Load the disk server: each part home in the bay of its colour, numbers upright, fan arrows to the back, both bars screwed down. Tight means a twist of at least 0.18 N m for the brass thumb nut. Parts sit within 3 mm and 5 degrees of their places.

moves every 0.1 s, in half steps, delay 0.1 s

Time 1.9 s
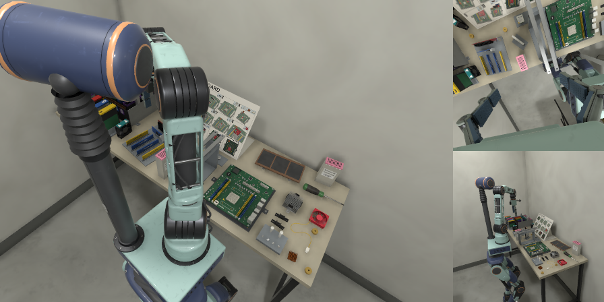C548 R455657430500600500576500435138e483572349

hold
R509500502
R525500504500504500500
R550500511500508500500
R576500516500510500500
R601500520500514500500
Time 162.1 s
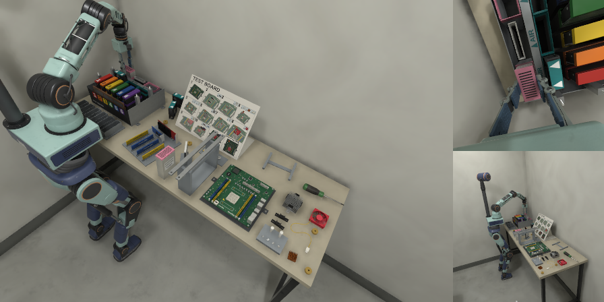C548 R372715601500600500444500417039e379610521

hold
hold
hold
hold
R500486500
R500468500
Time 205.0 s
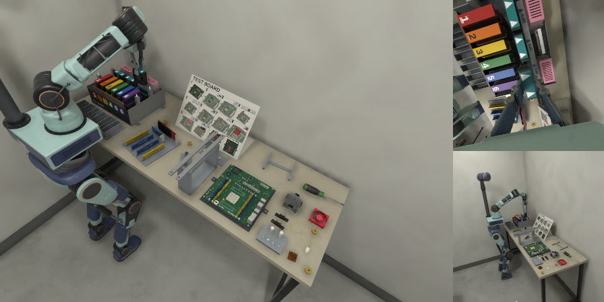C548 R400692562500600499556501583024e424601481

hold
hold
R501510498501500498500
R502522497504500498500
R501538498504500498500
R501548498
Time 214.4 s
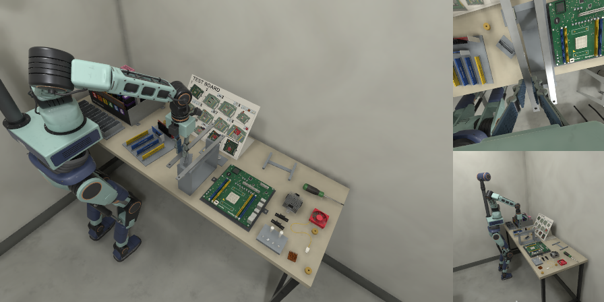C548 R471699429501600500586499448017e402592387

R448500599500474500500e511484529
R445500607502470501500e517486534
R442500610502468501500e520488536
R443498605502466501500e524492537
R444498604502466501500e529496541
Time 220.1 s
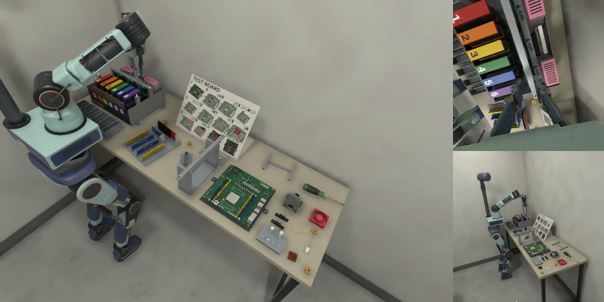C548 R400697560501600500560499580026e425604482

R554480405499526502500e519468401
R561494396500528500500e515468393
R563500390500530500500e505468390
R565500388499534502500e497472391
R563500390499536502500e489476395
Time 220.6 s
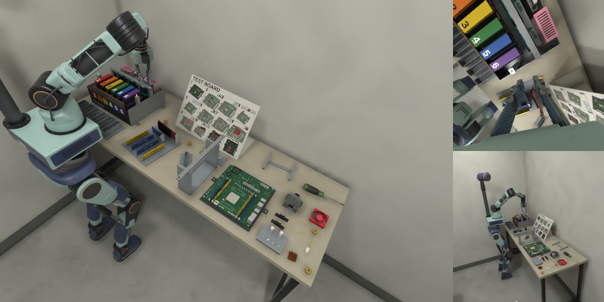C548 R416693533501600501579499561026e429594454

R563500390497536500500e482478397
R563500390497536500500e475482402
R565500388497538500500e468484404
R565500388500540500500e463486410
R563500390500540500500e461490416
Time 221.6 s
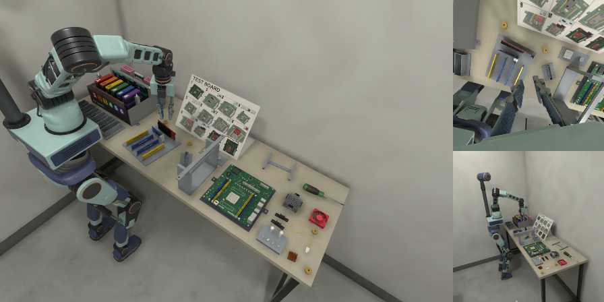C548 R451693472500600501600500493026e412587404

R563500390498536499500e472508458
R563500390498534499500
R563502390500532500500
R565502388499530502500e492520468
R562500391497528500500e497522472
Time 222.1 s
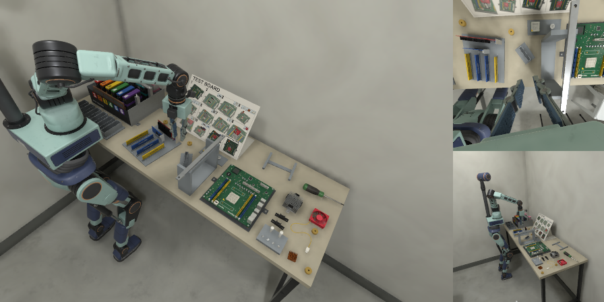C548 R468693441500600501592501461026e405590392

R558500400498524499500e500522477
R549502414498520499500e502520481
R539502434498514499500e504516488
R526504457498508499500e505512494
R512512479498504499500e505510497
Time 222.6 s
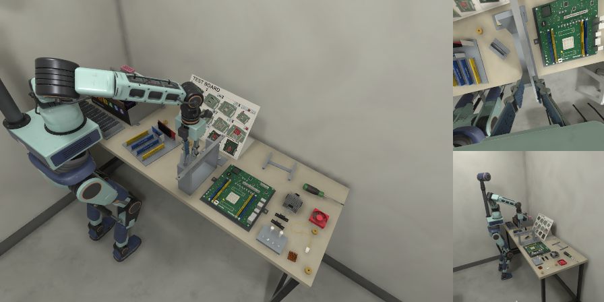C548 R482693418499600501583501444026e405596385

R504518495e505508497
R502514501
hold
hold
hold
hold
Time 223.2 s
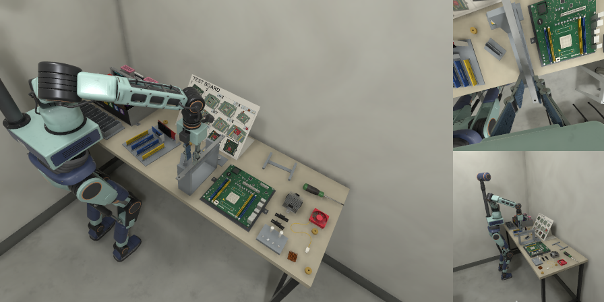C548 R483696417500600500583500444026e406598384

R500510500
R500524500
R502532501
R500534503
R500530500
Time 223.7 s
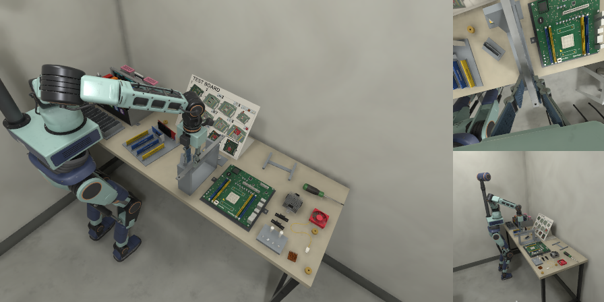C548 R483701417500600501583500444026e407600384

R500522500
hold
hold
R500500500500500500482
hold
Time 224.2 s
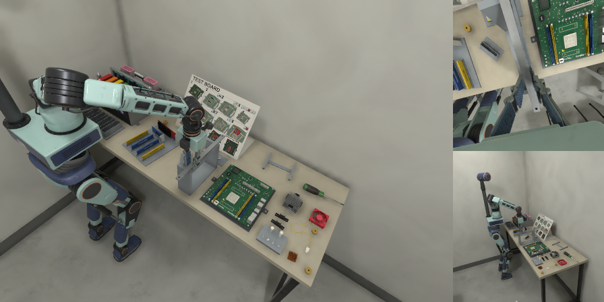C548 R483705417500600501583500444026e409601384

hold
hold
hold
hold
hold
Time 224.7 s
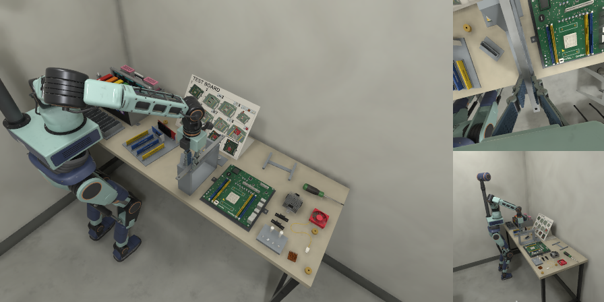C548 R483705417500600500583500444017e409601384

hold
R500486500
R499468502500498500500e490490500
R490454513500494500500e483480502
R478450528500488500500e478470508
R457464555500482500500e477466513
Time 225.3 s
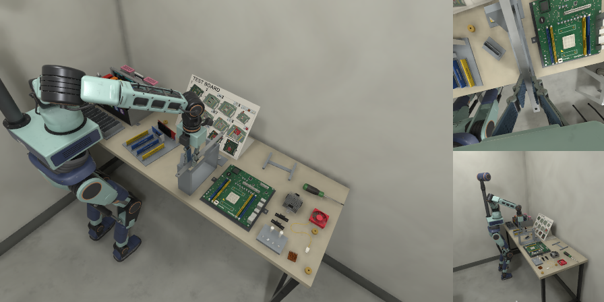C548 R482700418500600500584500445017e407599384

R440482580500478500500e480466515
R429494594500474500500e486468517
R425498599502470501500e491474518
R424498600502466501500e497480520
R423498602502464501500
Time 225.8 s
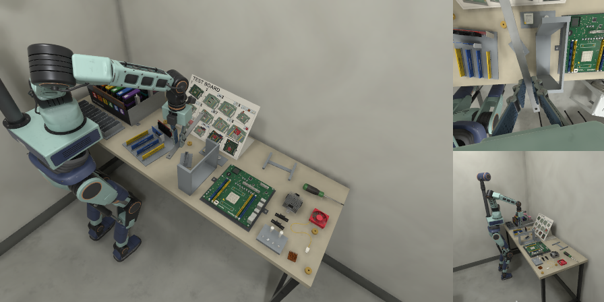C548 R466695439501600499594499465017e402590389

R423500602502464501500
R423500602503462502500e516490528
R423498602503462502500e524496531
R424498600503462500500e528494542
R426498602503460500500e533496549
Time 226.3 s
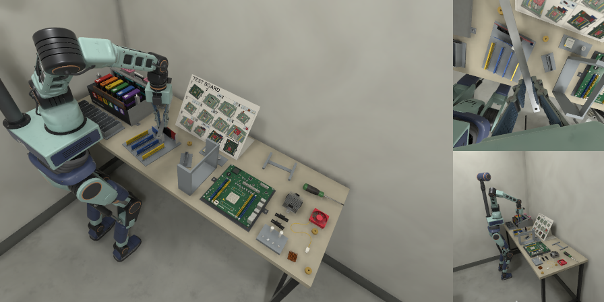C548 R444694467500600499600500500017e406585399

R424500600503460502500e538500555
R424500600503460502500e541502565
R423498602502460501500e542502576
R423498602502460501500e540504585
R423500602502462501500e537508590
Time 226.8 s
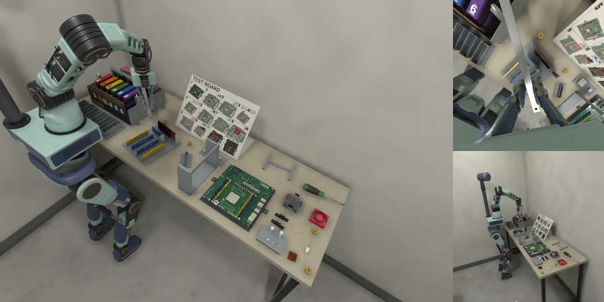C548 R423694494501600499593499537017e416583417

R425500599502464501500e531512593
R424498600503464502500e526514599
R424498600503466502500e518516603
R425500599502468501500e512520608
R426506595503472500500e505524608
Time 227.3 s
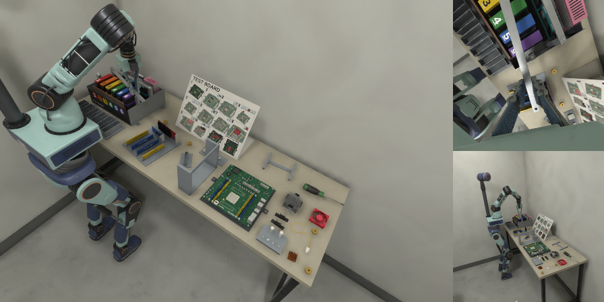C548 R402694522500600499574500567017e423586446

R430512590503476500500
R445524571502480501500
R463532550503486502500
R482532526503492502500
R494524508
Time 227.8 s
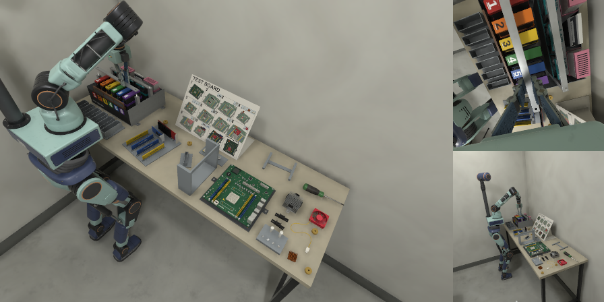C548 R385699543500600499558500582017e422593473

R500512500
hold
hold
R500500500
hold
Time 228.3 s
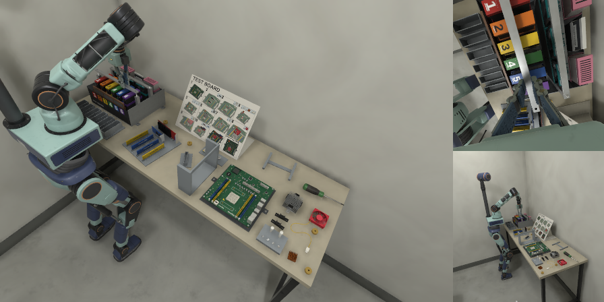C548 R384703544500600500557500582017e423595475

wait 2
R500502500
R501506498500498500500
R500510497
R498512499500500500500
R500512500
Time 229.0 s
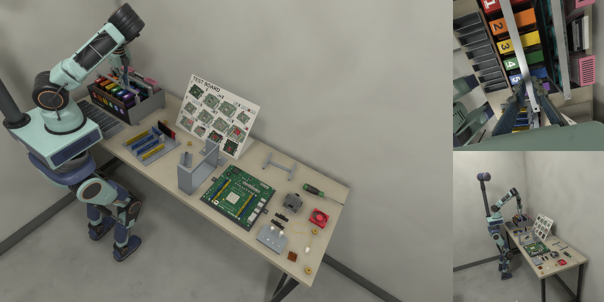C548 R384705544500600500556500583017e423596475

R500510500e503510505
R500512500e506512505
R500512500
R500512500
R500512500
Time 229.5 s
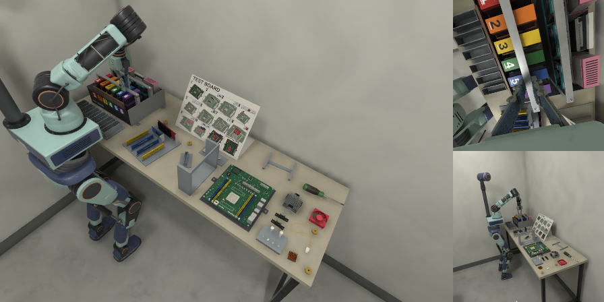C548 R384708544500600500556500583017e424598477

hold
hold
hold
hold
R500500500498500499510
R500500500498500499509
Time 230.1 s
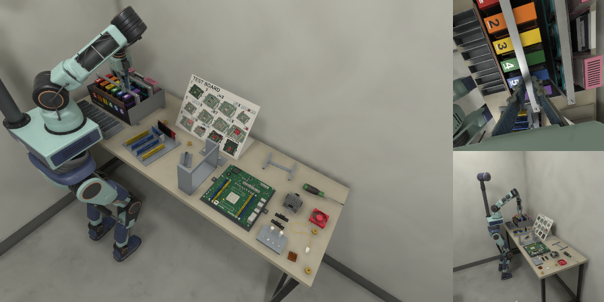C548 R384709544500600500556500583017e424598477

hold
hold
hold
hold
R500486500
R500470500
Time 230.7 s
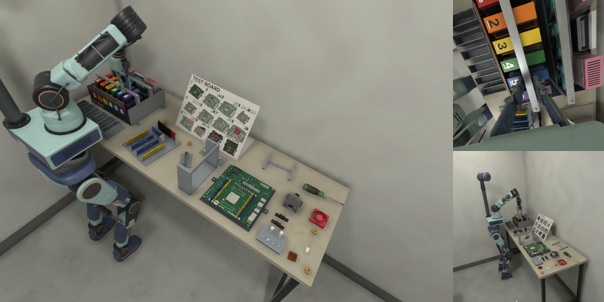C548 R384709544500600499556500583026e424598478

R507454498500492500500
R518448494500482500516e507488465
R542460485500472500500e520500452
R568478477500462500500e530510442
R593492469500448500500e540522432
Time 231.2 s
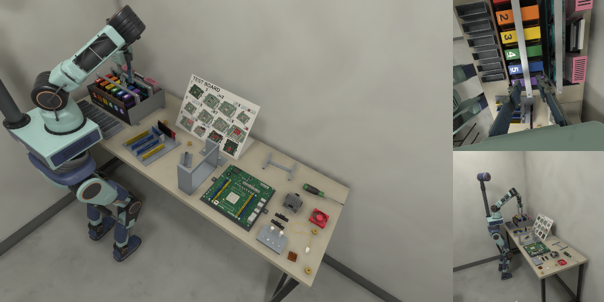C548 R391698542501600500542500591042e425595470

R608498465500436500500e545534426
R612504463500430500500e542542426
R611510462500426500500e537546433
R605526463500428500500e534550443
R597548467500430497500e531556453
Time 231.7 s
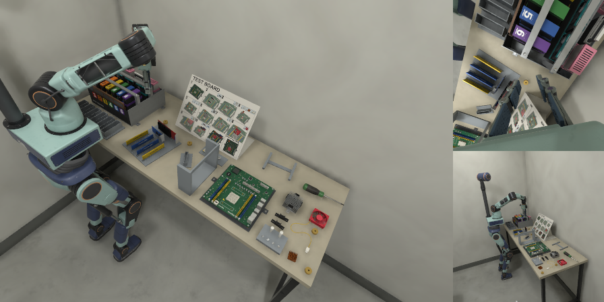C548 R420699532500600500480499598042e436605450

R575572475500436497500e528560474
R552590482500446497500e524562488
R527604491500462497500e522562502
R508606496500476500500e517558514
R500590500e513550513
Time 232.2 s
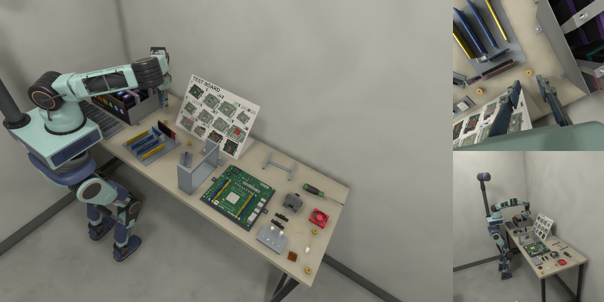C548 R436722527500600500437500578042e444622444

R500570500501498498500
R500550500
R499528502
R498512499
hold
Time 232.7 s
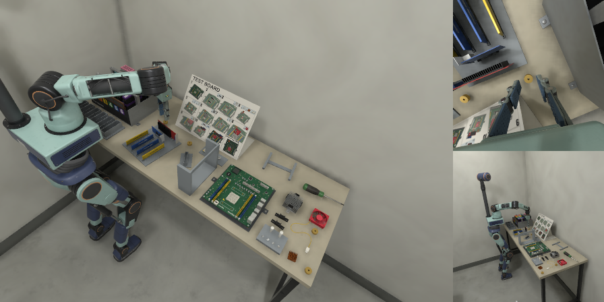C548 R436736527500600500435500576042e446631447

R500500500
hold
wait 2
R502512501
R503526502
R502536504
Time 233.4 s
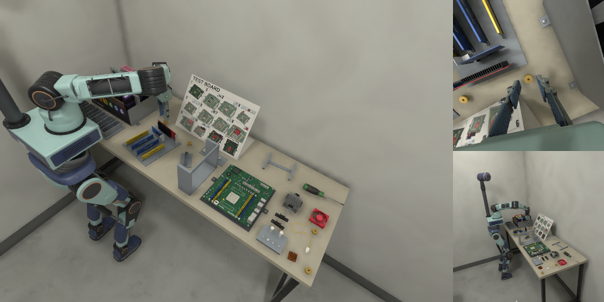C548 R436737527500600500435500576042e446632447

R502536504498498499500e503526512
R503530502
R502522501500500500500
R500512500
hold
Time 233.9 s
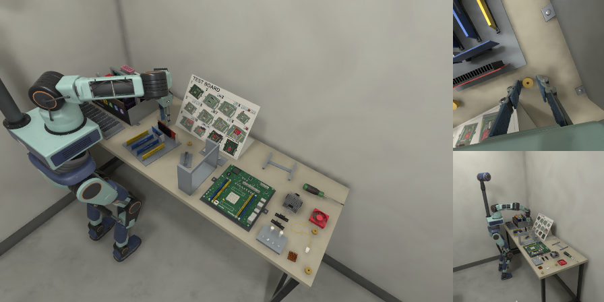C548 R436746528500600499434500575042e447638450

hold
R500500500500500500474
hold
hold
hold
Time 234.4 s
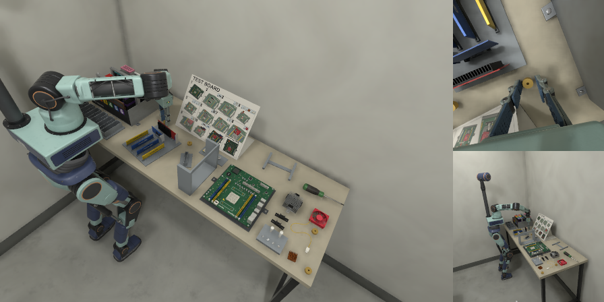C548 R436747528500600500434500575031e447638450

hold
hold
hold
hold
R500484500
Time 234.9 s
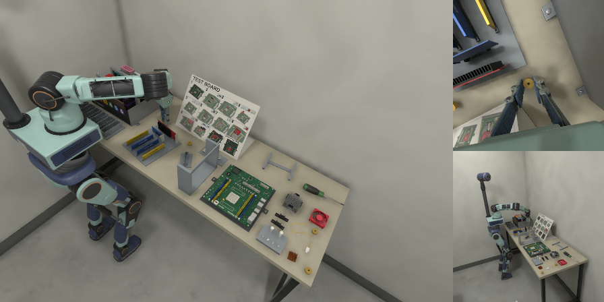C548 R436747528500600500434500575025e447638450

R500464500500498500500
R498432503500492500500e495462486
R492408507500486500500e493454487
R486388512500482500500e489444491
R476382517499478502500e486442499
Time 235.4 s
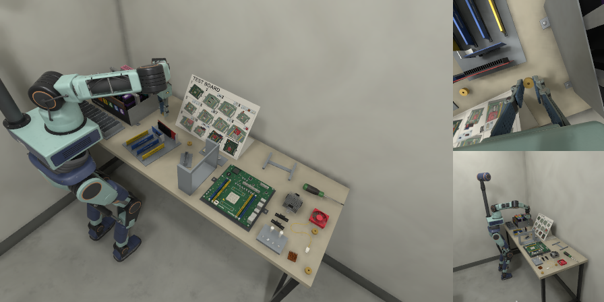C548 R435730529501600500429500570025e446630448

R465384529499476502500e483444515
R452392539500474500500e482452529
R438404550500472500500e480458545
R428418560499472502500e479468560
R419436568499470502500e478480574
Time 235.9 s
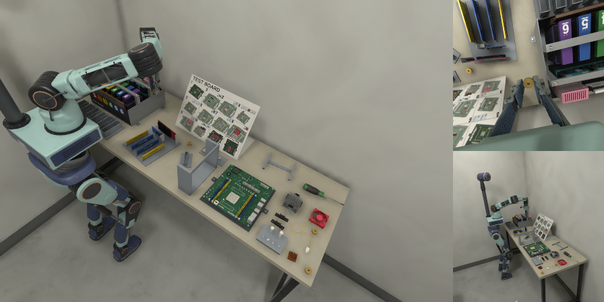C548 R423700539501600500414501551025e441615452

R411452572500470500500e475488584
R404466574500470500500e470494591
R402478576500470500500e464502598
R403490579502470501500e459508598
R402498580502470501500e452512597
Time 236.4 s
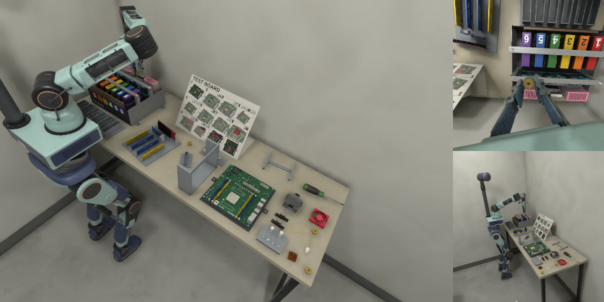C548 R397690559501600499403501525025e433612476

R400502579502470501500e446518595
R401502578502472501500e440518590
R403504579503474500500e431520588
R403508579503474500500e423524585
R406518574503476500500e420526577
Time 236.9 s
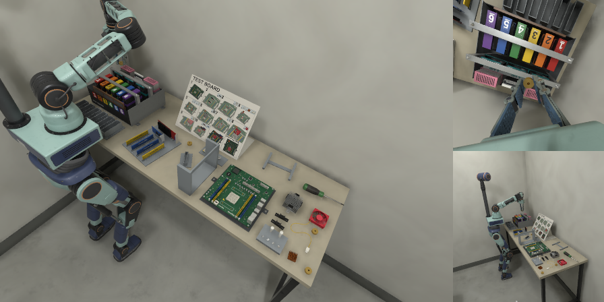C548 R370690581500600499400500497025e416617503

R413526569503480500500e421534568
R431540555502484501500e435536554
R456548537502488501500e460532532
R480542520
R495530506503498500500
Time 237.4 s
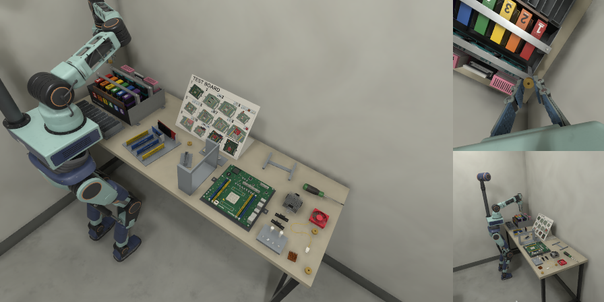C548 R351700595500600499402500481025e396626520

R502514501
hold
R503500500
hold
hold
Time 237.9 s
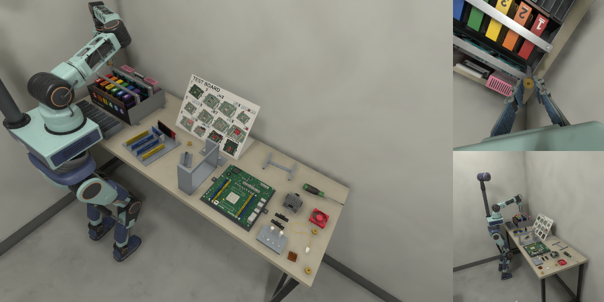C548 R351702596500600500402500481025e396628521

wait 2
R502502501
R504506501502500501500
R504508501
R502508501
R498510499
R498510499
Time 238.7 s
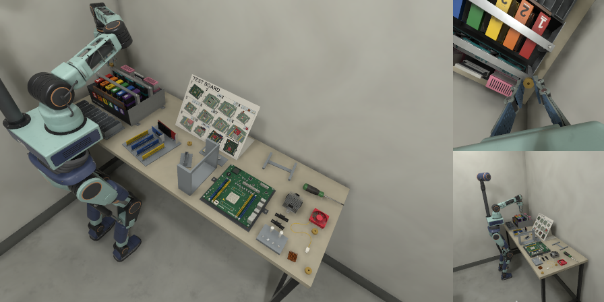C548 R352704596500600501402500481025e397628521

hold
hold
R498508499
R497506498
hold
hold
